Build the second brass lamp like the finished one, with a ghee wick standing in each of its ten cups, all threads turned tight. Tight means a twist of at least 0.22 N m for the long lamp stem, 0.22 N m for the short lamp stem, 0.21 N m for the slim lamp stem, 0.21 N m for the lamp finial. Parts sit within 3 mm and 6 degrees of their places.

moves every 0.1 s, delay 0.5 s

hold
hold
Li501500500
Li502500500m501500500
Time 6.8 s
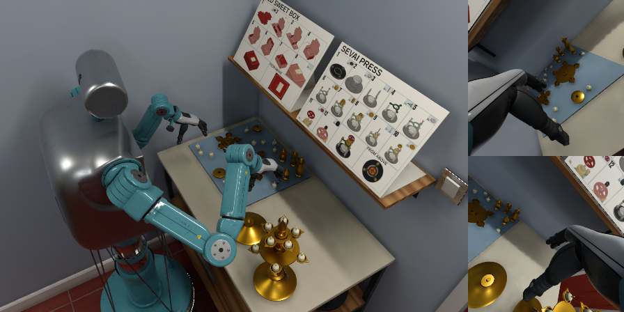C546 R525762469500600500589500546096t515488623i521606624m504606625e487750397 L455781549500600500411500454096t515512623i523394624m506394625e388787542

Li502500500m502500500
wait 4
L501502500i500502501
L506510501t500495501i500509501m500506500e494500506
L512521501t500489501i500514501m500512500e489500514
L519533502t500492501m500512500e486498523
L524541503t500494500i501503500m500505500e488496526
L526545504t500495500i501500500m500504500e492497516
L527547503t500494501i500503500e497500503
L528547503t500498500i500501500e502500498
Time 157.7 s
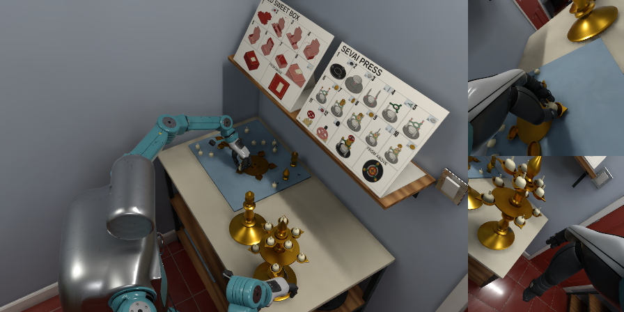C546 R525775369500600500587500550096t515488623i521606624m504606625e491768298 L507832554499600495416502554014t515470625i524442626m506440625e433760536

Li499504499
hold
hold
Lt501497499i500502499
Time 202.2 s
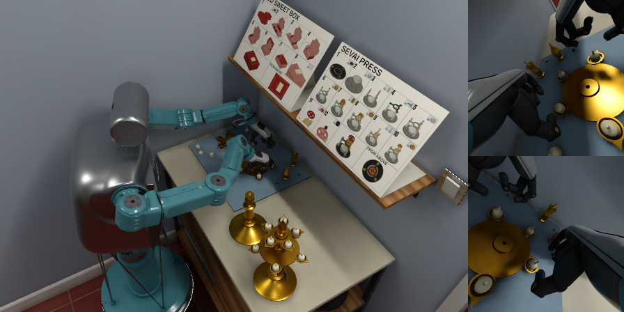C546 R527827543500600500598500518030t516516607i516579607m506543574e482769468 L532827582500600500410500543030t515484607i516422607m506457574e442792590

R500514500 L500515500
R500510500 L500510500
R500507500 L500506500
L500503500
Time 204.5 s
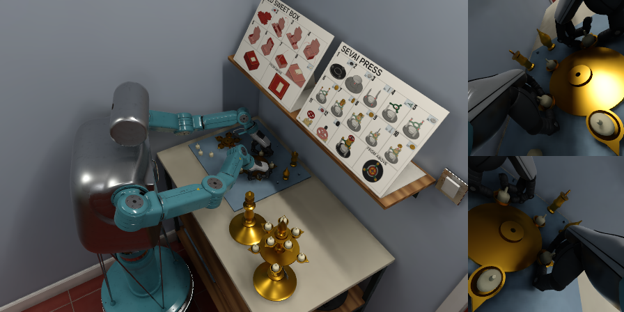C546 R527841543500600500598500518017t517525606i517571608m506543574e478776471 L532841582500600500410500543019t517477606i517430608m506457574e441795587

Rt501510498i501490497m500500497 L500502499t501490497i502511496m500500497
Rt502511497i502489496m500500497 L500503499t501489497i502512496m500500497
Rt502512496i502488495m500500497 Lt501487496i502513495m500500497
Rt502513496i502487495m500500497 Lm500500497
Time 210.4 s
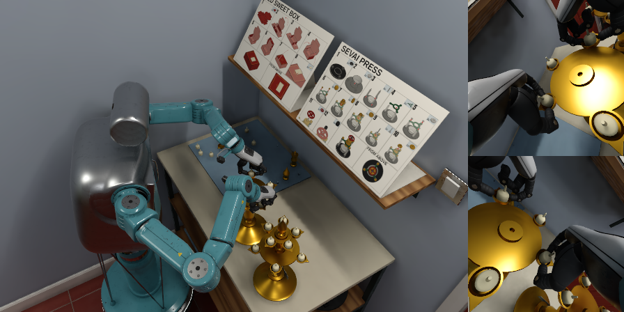C546 R523784458500600499587500549015t516526606i517567607m506545563e475754381 L515784498500600501401500511014t516474607i517434607m506455563e466759565

R499504501 L499503497
R499504502 L499503498
R499504502 L499503498
R499504502 L500503498
R499502502 L500502497
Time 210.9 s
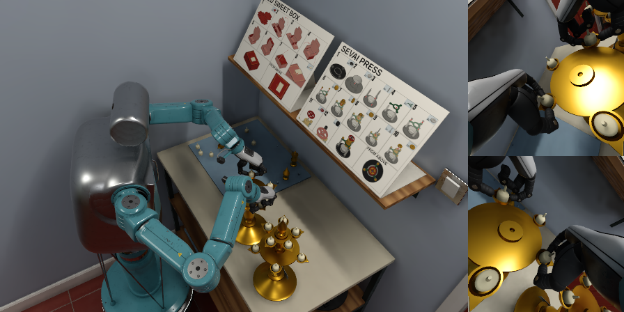C546 R523785458500600499587500549015t516526606i517567607m506545563e475754380 L515785497500600500401500511014t516474607i517434607m506455563e466760565

hold
R499498502
hold
hold
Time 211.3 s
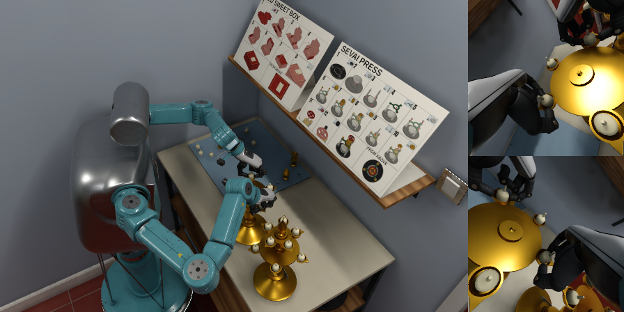C546 R523788458500600499587500550015t517527606i517567607m506545563e475755380 L515787498500600500401500511014t516474607i517434608m506455563e466762566

Rt502507498i501494498 Lt502492497i501507498
R499497502t499500500i500499500 L499497498t501500500i500501500
Rt500499500i500501500 Lt500501500i500499500
Rt500498500 Lt500502500i500499499
Rt500498499i500501499 L500498498t500502499i500499499
Rt500497499i500502499 Lt500503499i500498499
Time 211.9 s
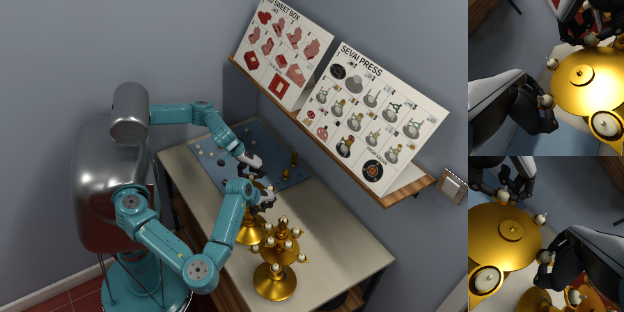C546 R523788458500600499587500550015t517527606i517567607m506545563e475756380 L515788497500600500401500511014t516474607i517433608m506455563e466762565

Rt499492500i499509499m500499504 Lt498507500i499492499m500501504
R500499500t499492501i499509500m500498507 L500498500t499508501i499490500m500500506
R500492500t500494501i499506500m500498507 L500491500i499493500m500500506
R500483500m500500506 L500483500t501502500m500500506
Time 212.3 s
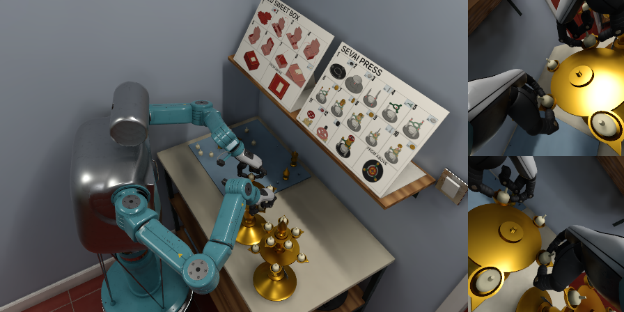C546 R523787459500600500587500550018t516524607i517569608m506545563e475755380 L515787497500600500401500511018t516476607i517431608m506455563e466762565

R500476499m500500505 L500476500m500501505
R500473500 L500474500e502478500
R500478500m500500502 L500478501m500500502e501476502
R500485500 L500485501i500501500e500482502
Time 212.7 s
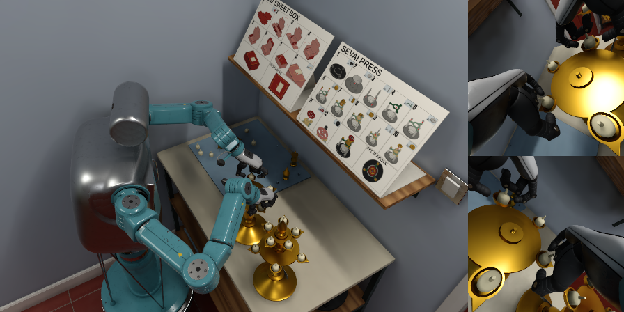C546 R523786459500600500587500550030t515516607i516578607m506543569e475755381 L515786497500600500401500511030t515484607i516422608m506456569e466761565

R500492500 L500492500
hold
hold
hold
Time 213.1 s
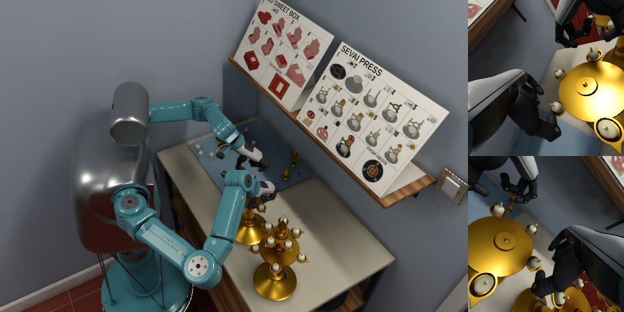C546 R523776459500600499587500550031t516515607i516578607m506543574e477751382 L515776497500600500401500511030t516484607i516421607m506457574e467753564

Lt500501501i500499502m500500501
Lt501505508i500493510m500499512
Lt502513515i503483516m499491532
Lt499522514i503475512m499462546
Lt499522507i505484506m501441536
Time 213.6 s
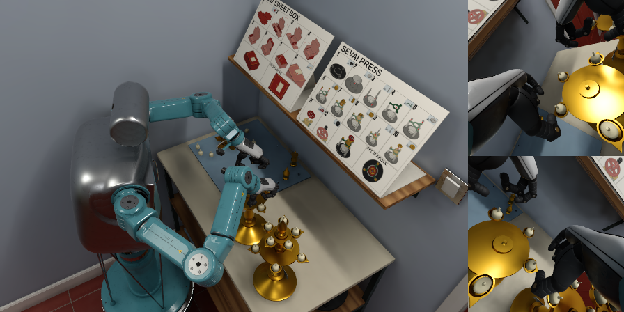C546 R523774459500600499587500550031t516515607i516578607m506543574e477750382 L515774497500600500401500511030t516484607i516422608m506456574e467751564

Lt499513502i506495502m502449517
Li505499500m501475501
Lt499502500i503498500m500490499
hold
R499499500 L499499501t499495501i500502500m500504500
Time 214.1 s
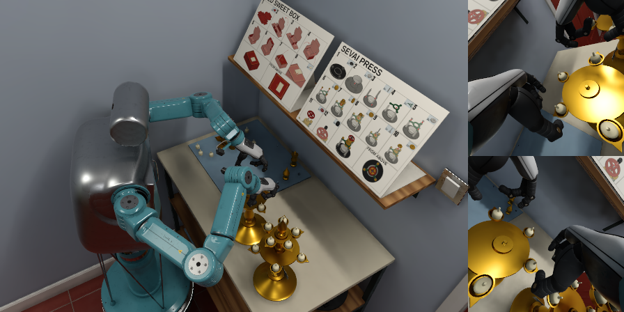C546 R523774459500600499587500550031t516515607i516578607m506543574e477750382 L515774497500600500401500511071t516502623i518398624m505435618e467751564

R491493500500498500500 L493495507t500488501i500509501m500512500
R482486500500496500500 L487490515t500487501i500514501m500512500e495489518
R471478500500495500500 L479484523t500489500i500512500m500512500e490476530
R464474500500493500500e493485493 L474481529500499500500t500495499i500511500m500512500e486473534
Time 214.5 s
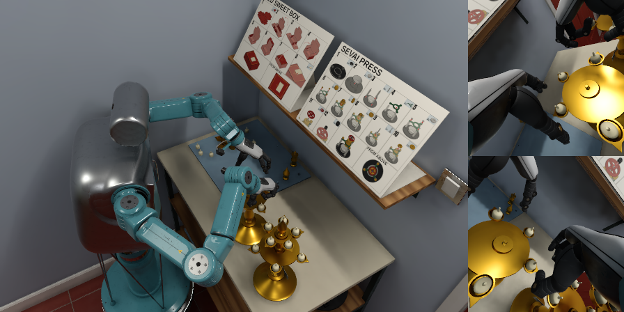C546 R523774459500600499587500550031t516515607i516578607m506543574e477750382 L515774497500600500401500511096t515512623i524396625m506395625e467751564

R464475501500493501500 L474481528t500496498i500511499m500512500e486482531
R469477500500494501500 L478484524t500492500i500504500m500505500
R478483500500495501500 L484488518t500490500i500505500m500505500
R485489500 L489492512t500494500i500504500
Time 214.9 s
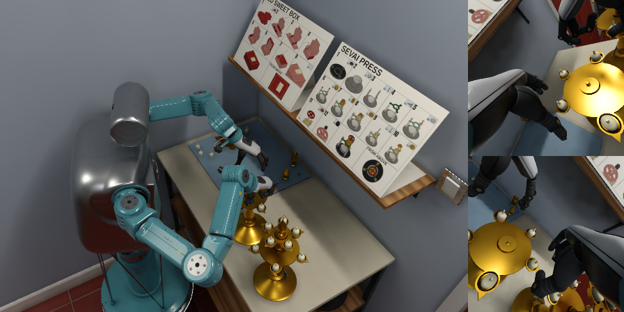C546 R518770459500600500585500553031t516515607i516578607m506543574e476748381 L511771501500600500401500511078t515499626i524407626m506406625e465746572

R492495500 L495496506t500501500i500502500m500502500
R498498500500499500500 L499499502t500501500
Lt500490499i500505500m500505499
L500500500t500498500i500501500m501500500
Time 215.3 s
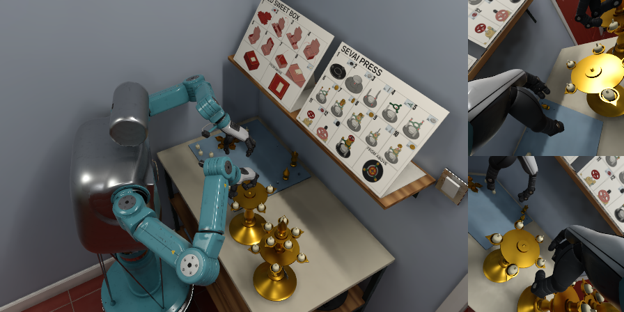C546 R504760459501600500580500561031t516515607i516578607m506543574e473743379 L501764512501600500401501510059t515491625i524417625m506418625e459741583

L500500500500499500500t500496500i500502500m500501500
Lt500503500i500498500m500498500
L500500500m500499500
R499498500 L499497500
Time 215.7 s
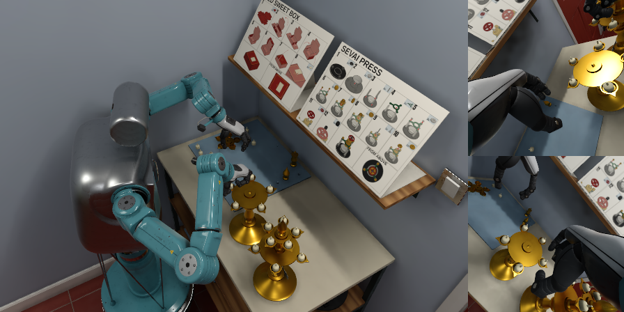C546 R501758459500600500578500562031t516515607i516578607m506543574e473743379 L499762515500600500401500510053t515489625i524420625m506420625e459740584

R498491500e502499504 L499490500e500500496
R498481500e503495506 L499482500e499497493
R499475500e502489507 L498475499e498491492
R500473500e502487508 L499473500e498488491
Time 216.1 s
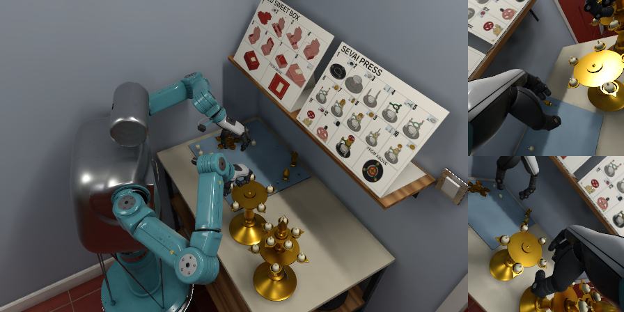C546 R501758459500600500578500562031t516515607i516578607m506543574e473743379 L499762515500600500400500509048t515485624i524422625m506422625e459740584

R501474500e501486508 L501474500e498487492
R501478500e500486506 L501478500e497488493
R500480500e500487505 L500480500e497490493
R501484500e499489505 L501484500e497493493
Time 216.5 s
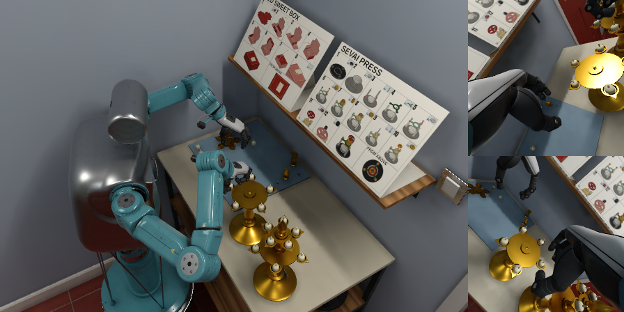C546 R500752459500600500578500562031t516515607i516578607m506543574e474740381 L499756515500600500400500509050t515486624i524421625m506421625e458738581

R501491501e499495504 L502492500e498499494
R501498501e500500502 Le500503496
R501501500e501503501
Re501501501
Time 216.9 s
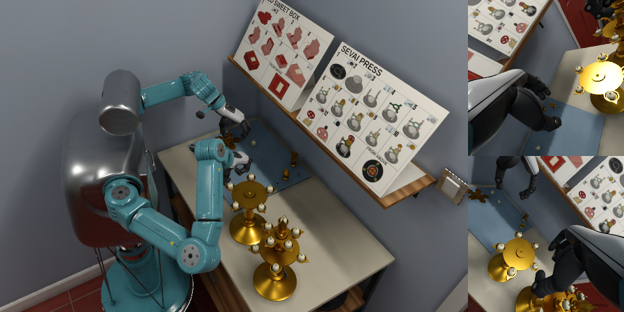C546 R500741459500600500578500562031t516515607i516578607m506543574e475734384 L499745515500600500400500509050t515486624i524421625m506421625e457733578

hold
hold
B501498499
B504491491
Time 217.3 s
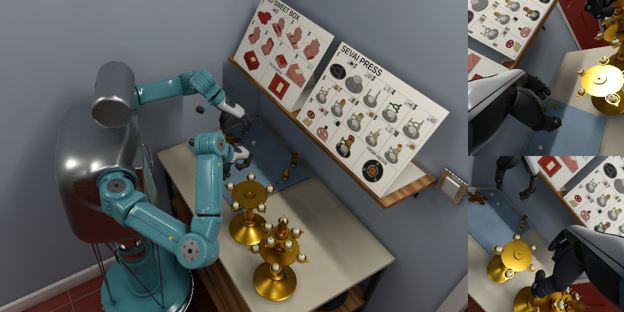C546 R501738459500600500578500562031t516515607i516578607m506543574e474733385 L499743515500600500400500509050t515486624i524421625m506421625e457733576

B509479477
B514465463
B518455453
B521449448
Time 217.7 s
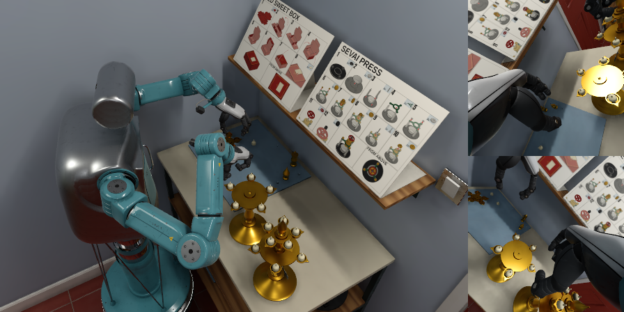C546 R501738459500600500578500562031t516515607i516578607m506543574e475733385 L499742515500600500400500509050t515486624i524421625m506421625e457733576

B521449447
B519453451
B515462460
B511474472
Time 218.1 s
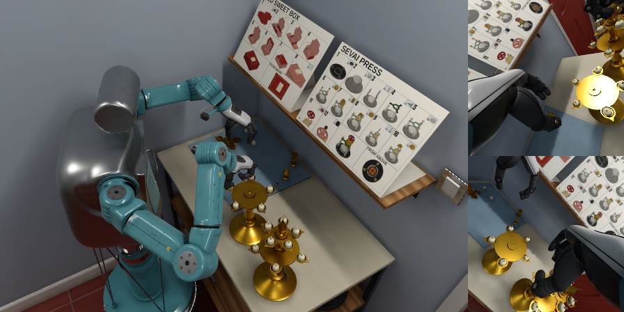C546 R505738439500600499583500555031t516515607i516578607m506543574e472733364 L508742495500600499402500518050t515486624i524421625m506421625e475733555

B505488486
hold
R499499504
hold
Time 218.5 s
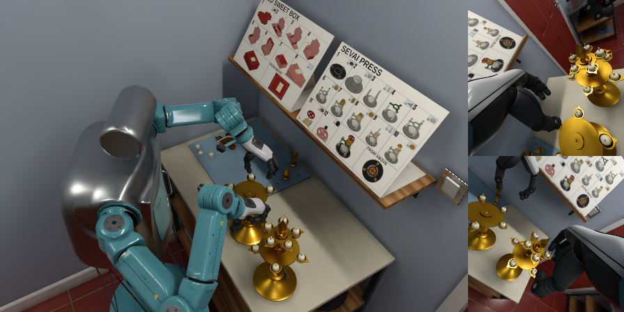C546 R510738400500600500591500542031t516515607i516578607m506543574e465733333 L521742455500600500406500533050t515486624i524421625m506421625e496733522

hold
hold
hold
L497505511500499500500e498499513
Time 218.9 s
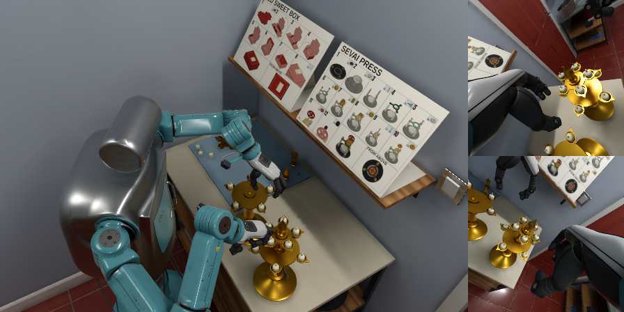C546 R509738392500600500592500538031t516515607i516578607m506543574e463733329 L523742446500600500407500536050t515486624i524421625m506421625e499733517

L495512522500497500500e495497529
L492518534500495500500e491496542
L490522542500494500500e485494552
L489524546500494500500e481502552
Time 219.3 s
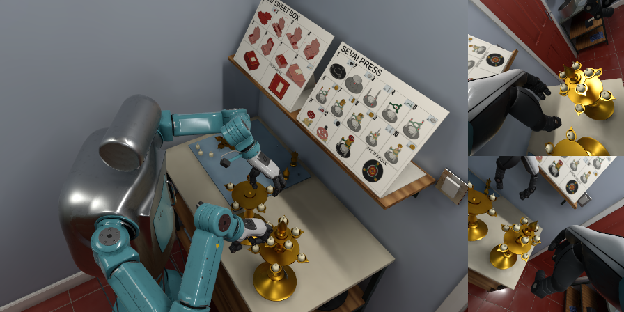C546 R509738392500600500592500538031t516515607i516578607m506543574e463733329 L523742446500600500407500536050t515486624i524421625m506421625e499733517

L488524548500494501500e478512547
L488525548500494501500e474516545
L489525547500494501500e469514545
L489525547500494501500
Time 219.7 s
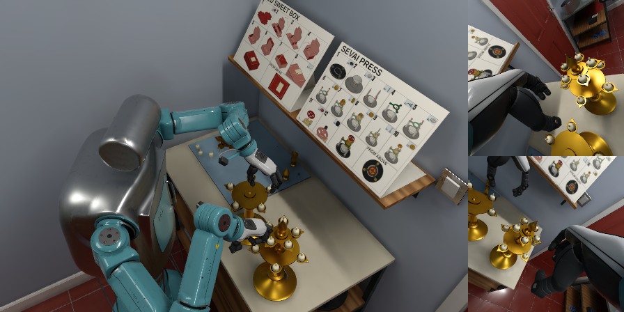C546 R509738392500600500592500538031t516515607i516578607m506543574e464733329 L520748456501600500405501532050t515486624i524421625m506421625e496732533

L489525548501494500500
L493526548501493500500
L498526548500493500500
L505526547500494501500
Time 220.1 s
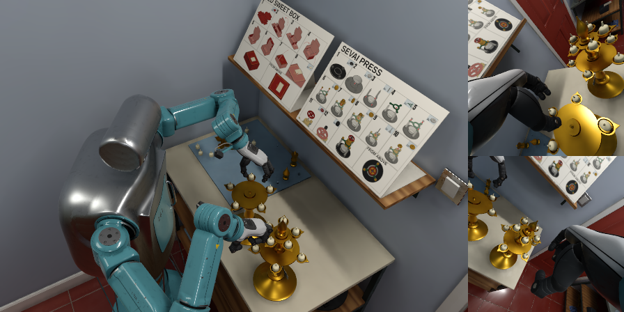C546 R509738392500600500592500538031t516515607i516578607m506543574e463733329 L516759477501600499403501523050t515486624i524421625m506421625e484737554

L511526547500494501500
L518526545501493500500
L523525543501493500500
L529524539500494500500
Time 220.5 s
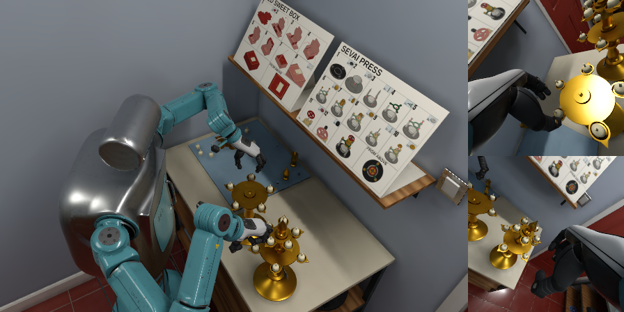C546 R509738392500600500592500538031t516515607i516578607m506543574e463733329 L512770497501600500401501514050t515486624i524421625m506421625e465741571

L534522537500494499500
L537522535500494499500
L538521534500495500500
L538521533500495500500
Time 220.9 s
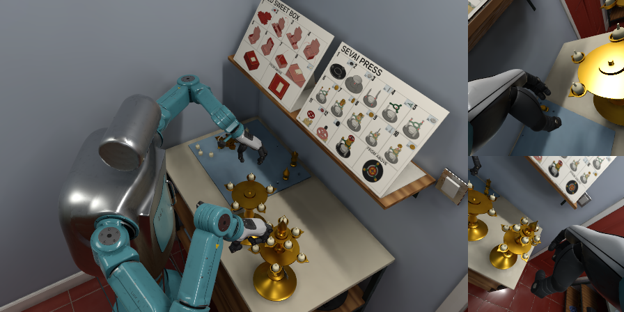C546 R509738392500600500592500538031t516515607i516578607m506543574e463733329 L518781517500600500400500504050t515486624i524421625m506421625e451740579

L538521532500495499500
L538521533500495499500
L539521533501494499500
L539521532501494499500
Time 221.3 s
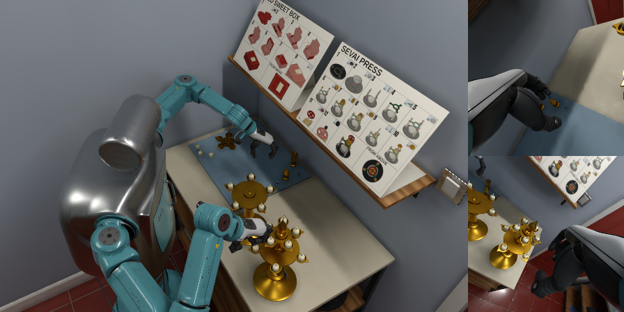C546 R509738392500600500592500538031t516515607i516578607m506543574e463733329 L532791532500600500400500496050t515486624i524421625m506421625e452742578

L538520531500495499500
L534518528500495499500
L530515524500496499500
L523511517501497499500
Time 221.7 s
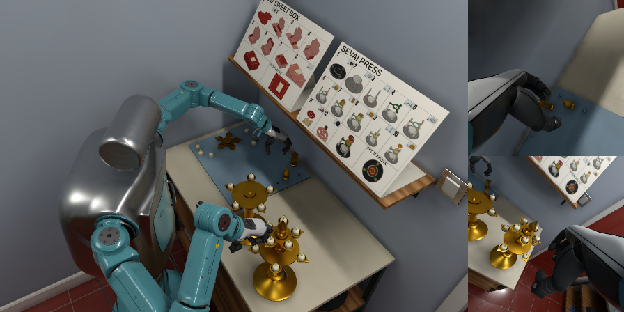C546 R509738392500600500592500538031t516515607i516578607m506543574e463733329 L548799547499600499401499488050t515486624i524421625m506421625e459747574

L515507510
L508503504500499499500
hold
hold
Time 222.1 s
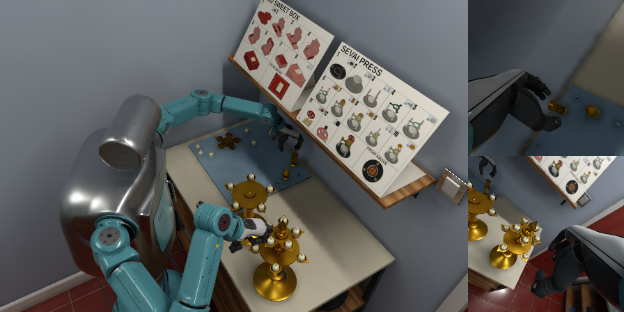C546 R509738392500600500592500538031t516515607i516578607m506543574e463733329 L563808560500600500402499481050t515486624i524421625m506421625e469752565

hold
hold
L500511500
L500522500
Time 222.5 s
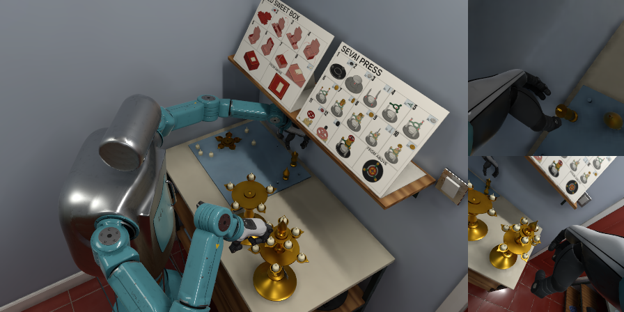C546 R509738392500600500592500538031t516515607i516578607m506543574e463733329 L569811565500600500402500478050t515486624i524421625m506421625e473753562

L501526500
L500522500
L500516500
L500510500
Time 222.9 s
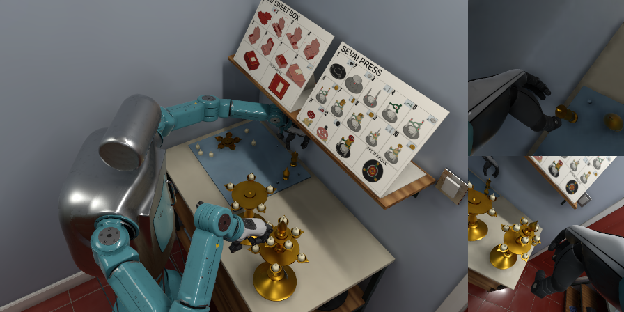C546 R509738392500600500592500538031t516515607i516578607m506543574e463733329 L569811564501600500402501478050t515486624i524421625m506421625e473754562

L500505500
hold
hold
Lt500497500i500503500m500502500
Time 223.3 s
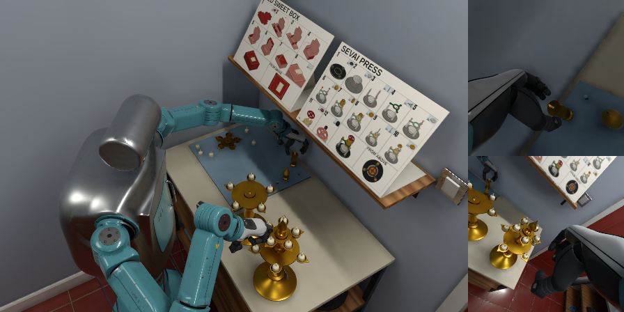C546 R509738392500600500592500538031t516515607i516578607m506543574e463733329 L569821565500600500402500478050t515486624i524421625m506421625e474758559

Lt500495500i500505500m500504500
Lt500495500i500505500m500504500
Lt500496500i500505500m500504500
Lt500496500i500505500m500504500
Lt500496500i500505500m500504500
